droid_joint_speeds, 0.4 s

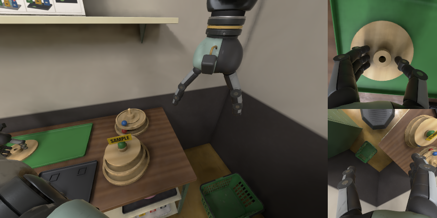R joints 157 -1 -113 85 -77 69 80, 408 48 439, 0 0 -100, 0 100 0, 126, tips 0 -75 145, 23 74 147, 0 74 147, -23 74 147. L joints -3 97 -69 33 -18 55 -150, 144 950 36, 13 13 -98, 70 -71 0, 59, tips 0 39 145, 23 -37 146, 0 -37 147, -23 -37 146. Torso joints 645. Base. Camera 132 40 606, 73 33 -60, 41 -91 0

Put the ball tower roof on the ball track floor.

[0.00, 0.00, 0.00, 0.00, 0.00, 0.00, 0.00, 0.00, 0.000, 0.000, 0.000, 0.000, 0.000, 0.000, 0.000, 0.000, 0.000, 0.000, 0.000, 0.000, 0.14, 0.03, -0.11, 0.06, -0.04, -0.04, -0.03, 0.53, 0.000, 0.000, 0.000, 0.000, 0.000, 0.000, 0.000, 0.000, 0.000, 0.000, 0.001, 0.002, 0.000, 0.000, 0.000, 0.000]
